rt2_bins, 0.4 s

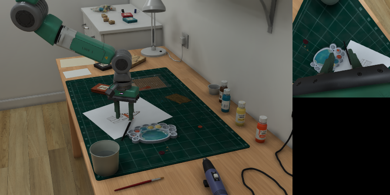R 214 41 115, 0 0 -100, -82 58 0, 42. Camera -75 -1116 775, 28 85 -44, 95 -32 -2

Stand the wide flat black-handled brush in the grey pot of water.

0 124 137 100 128 127 140 158
